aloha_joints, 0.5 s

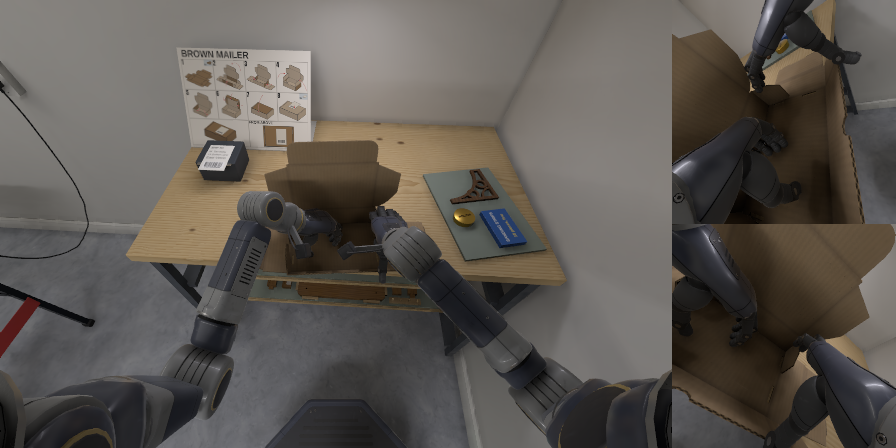R joints 47 28 -84 108 1 -76 42, 481 -100 897, 12 1 -99, 99 4 12, 96, tips 15 -37 106, 21 130 107, 4 130 108, -13 131 104, -31 125 84. L joints 3 25 -19 84 32 -79 -39, 505 33 867, 1 0 -100, -54 84 -1, 53, tips 15 -13 124, 20 -81 125, 5 -81 125, -12 -82 122, -28 -84 109. Torso joints 619. Base. Head 0 52. Camera 103 -1 1474, 62 0 -79, 0 -100 0
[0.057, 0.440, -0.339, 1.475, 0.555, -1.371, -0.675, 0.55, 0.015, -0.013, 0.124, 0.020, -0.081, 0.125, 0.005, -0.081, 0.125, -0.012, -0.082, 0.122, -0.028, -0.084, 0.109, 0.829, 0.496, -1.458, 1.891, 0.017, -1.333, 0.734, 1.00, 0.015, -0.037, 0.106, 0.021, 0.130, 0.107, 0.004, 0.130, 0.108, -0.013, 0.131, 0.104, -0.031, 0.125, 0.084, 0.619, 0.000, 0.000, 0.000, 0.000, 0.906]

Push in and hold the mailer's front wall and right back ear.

[0.064, 0.419, -0.335, 1.447, 0.569, -1.335, -0.710, 0.38, 0.013, -0.020, 0.125, 0.021, -0.081, 0.125, 0.004, -0.081, 0.125, -0.012, -0.082, 0.122, -0.028, -0.084, 0.109, 0.782, 0.528, -1.413, 1.860, 0.058, -1.344, 0.734, 1.00, 0.015, -0.036, 0.107, 0.021, 0.109, 0.122, 0.004, 0.112, 0.122, -0.013, 0.110, 0.120, -0.028, 0.107, 0.100, 0.618, 0.000, 0.000, 0.000, -0.001, 0.906]
